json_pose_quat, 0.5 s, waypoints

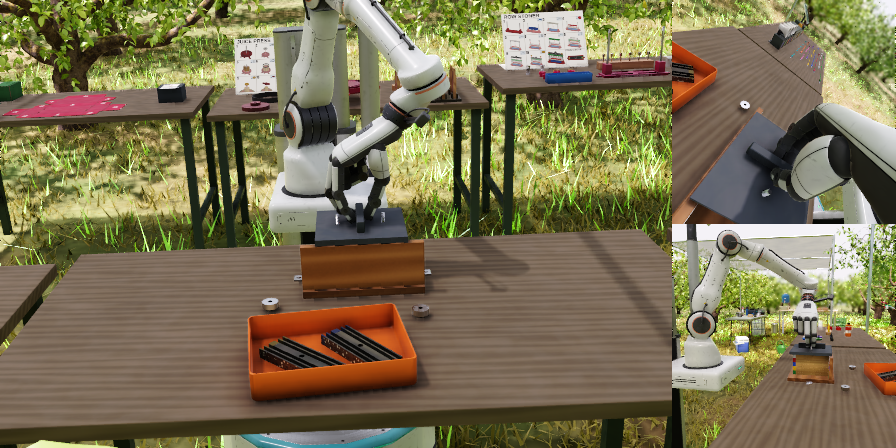R 521 119 141, 1 0 -100, 2 -100 0, 12, tips 22 52 176, 33 85 177, 9 85 177, -14 61 79, -31 59 72. Base. Camera 2033 118 667, -94 -3 -34, -2 100 -5
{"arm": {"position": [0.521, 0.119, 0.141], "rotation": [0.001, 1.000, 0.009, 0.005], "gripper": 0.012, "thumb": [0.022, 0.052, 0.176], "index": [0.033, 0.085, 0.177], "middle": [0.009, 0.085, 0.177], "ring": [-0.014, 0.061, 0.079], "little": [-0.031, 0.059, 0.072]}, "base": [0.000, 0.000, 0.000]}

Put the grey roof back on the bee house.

{"arm": {"position": [0.521, 0.119, 0.156], "gripper": 0.020, "thumb": [0.022, 0.047, 0.176], "index": [0.033, 0.089, 0.177], "middle": [0.009, 0.089, 0.177]}}
